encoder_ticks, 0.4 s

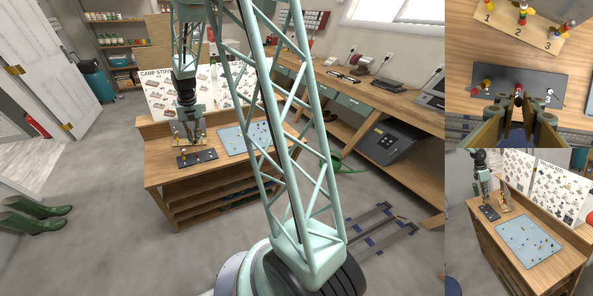R joints -9 33 111 0 37 9, 725 113 1011, 0 0 -100, 0 -100 0, 14. Torso joints 150. Camera 57 182 1583, 67 -25 -70, -34 -94 0
1943,2420,3308,2048,2466,2152,14,150

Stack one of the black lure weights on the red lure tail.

1943,2422,3311,2048,2460,2152,10,150
